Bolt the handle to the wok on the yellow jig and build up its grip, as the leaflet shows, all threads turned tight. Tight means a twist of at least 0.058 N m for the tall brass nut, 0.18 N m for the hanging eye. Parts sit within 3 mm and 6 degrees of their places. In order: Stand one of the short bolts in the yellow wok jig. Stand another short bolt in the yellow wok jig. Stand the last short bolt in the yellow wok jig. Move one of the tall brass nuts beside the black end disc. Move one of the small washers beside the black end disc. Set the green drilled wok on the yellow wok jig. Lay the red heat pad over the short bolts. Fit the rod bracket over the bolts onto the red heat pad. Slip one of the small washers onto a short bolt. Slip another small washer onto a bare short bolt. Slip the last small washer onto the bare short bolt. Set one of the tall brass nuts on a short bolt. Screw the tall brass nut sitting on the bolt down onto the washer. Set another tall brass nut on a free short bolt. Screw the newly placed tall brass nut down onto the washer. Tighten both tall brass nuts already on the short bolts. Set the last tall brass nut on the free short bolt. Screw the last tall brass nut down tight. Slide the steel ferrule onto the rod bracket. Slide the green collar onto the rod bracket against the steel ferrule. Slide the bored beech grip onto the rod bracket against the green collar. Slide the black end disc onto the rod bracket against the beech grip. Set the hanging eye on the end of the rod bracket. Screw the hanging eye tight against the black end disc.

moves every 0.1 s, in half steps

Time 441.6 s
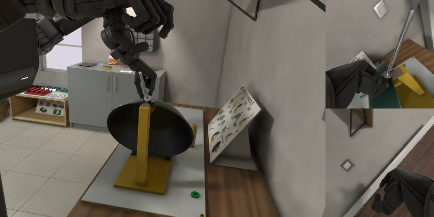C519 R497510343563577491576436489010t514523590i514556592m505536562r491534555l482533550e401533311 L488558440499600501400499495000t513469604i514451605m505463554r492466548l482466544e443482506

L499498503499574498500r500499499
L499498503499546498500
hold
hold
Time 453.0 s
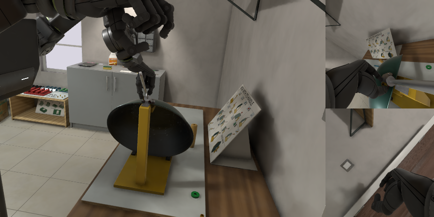C519 R497510343563577491576436489010t514523590i514556592m505536562r491534555l482533550e401533311 L488558441500600500430500429006t513474605i513447606m505463562r492466556l482468550e442476483

hold
hold
hold
hold
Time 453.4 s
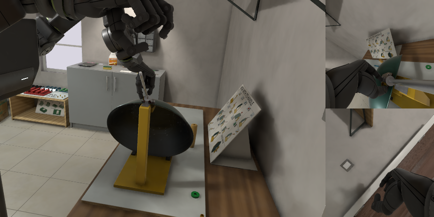C519 R497510342563577491576436489010t514523590i514556592m505536562r491534555l482533550e401533311 L488558440500600500430500429006t513474605i513447606m505463562r492466556l482468550e442476483

hold
L497500502t500499500i500501500
L497502502
hold
hold
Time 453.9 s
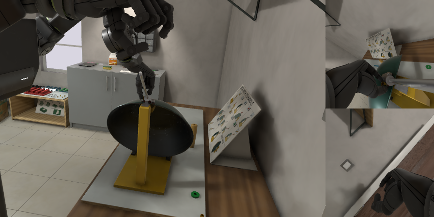C519 R497510343563577491576436489010t514523590i514556592m505536562r491534555l482533550e401533311 L488558440500600500430500429005t513473605i513447606m505463562r492466556l482468550e443477483

hold
L498500504t500497500i500503500
Lt500495500i501505500
L499502503i501505500
L499502503500506500500t499500500i501505500
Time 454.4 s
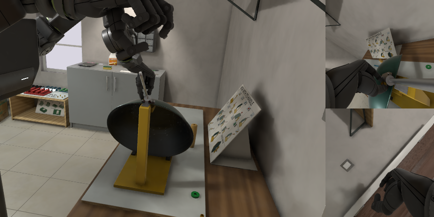C519 R497510343563577491576436489010t514523590i514556592m505536562r491534555l482533550e401533311 L488558440500600500430500429001t513471605i514450606m505463562r492466556l482468550e443477483

L499502503500530500500t500496499i500504499
L498500504500560500500t501491497i501508497m500500498r500500498l500499499
L498500504500580500500t502486495i502512495m500500497l501500498
L498500504500590500500r500500497e500514587
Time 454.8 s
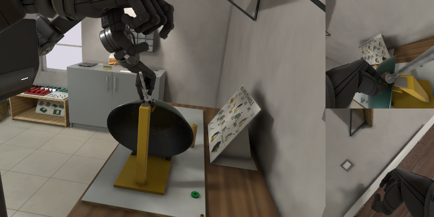C519 R497510342563577491576436489010t514523590i514556592m505536562r491534555l482533550e401533311 L488559440500600501413500450000t513470605i514452606m505463561r492466554l482467549e442476490

L498500504500592500500t501487495i502512495m500500497l501500498e508536603
L498500501498592501500r500500498l501500498e514562615
L499498503497592499500i502513495m500500497r500500498e510570613
L499498503497586499500t501488496r499500498l500500498
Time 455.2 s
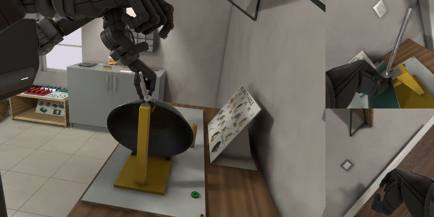C519 R497510343563577491576436489010t514523590i514556592m505536562r491534555l482533550e401533311 L488559440499600501400499502000t513470604i514452605m505463558r492466552l483467547e444484508

L498498504499562498500
Lm500500498r500500498l500500498
L498498501
Lm500500498r500499498l500499498
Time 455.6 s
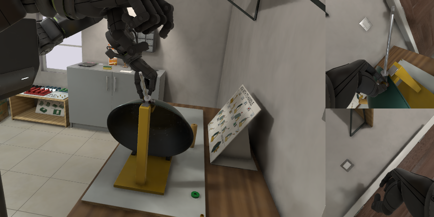C519 R497510343563577491576436489010t514523590i514556592m505536562r491534555l482533550e401533311 L488559440500600501404500528000t513470604i514452606m505463555r492466550l482467545e443488515

hold
Lm500500498r500499498
Lt500494498i500506498m500500499r500500499
L498498501500498500500t499500500i500500501m500500501r500501501l500501501
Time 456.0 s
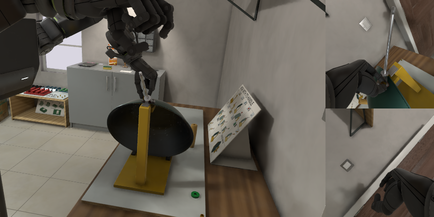C519 R497510343563577491576436489010t514523590i514556592m505536562r491534555l482533550e401533311 L488559441500600500404500528000t513470604i514452606m505463554r492465548l482466543e443488515

L498498501500496500500t500501500i500499500
L498496501500494500500t500502500i500499500
L498498504500474500500t500502500i500498499
L498498504500438500500
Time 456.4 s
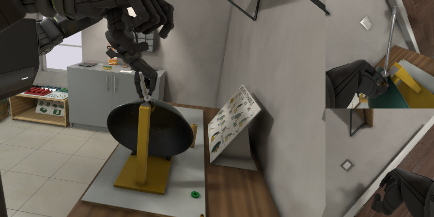C519 R497510343563577491576436489010t514523590i514556592m505536562r491534555l482533550e401533311 L488558440500600500403500526003t513472605i514450606m505463555r492466549l482467544e443488514

L497498502500406500500e518476418
L497498499500388500500m500501502r500500502l501500501e510456385
L496498498502382499500i499499500m500501504r500501502e493438360
L497498499502380499500m500500504r500499504l500500503e483440352
